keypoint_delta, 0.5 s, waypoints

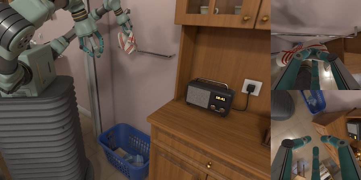R -172 175 757, 26 94 21, 96 -23 -16, 30, tips 0 -22 146, 20 11 146, -20 11 147. L -42 154 1312, 44 86 28, 90 -39 -21, 1, tips 0 2 147, 7 -5 148, -11 -10 148. Camera 1400, 0 43 90, 100 0 0

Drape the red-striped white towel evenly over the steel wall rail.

R500500500495501500504499499t500499500i500500500m500500500 L534484553515504456465524455t500477484i471518475m528520479
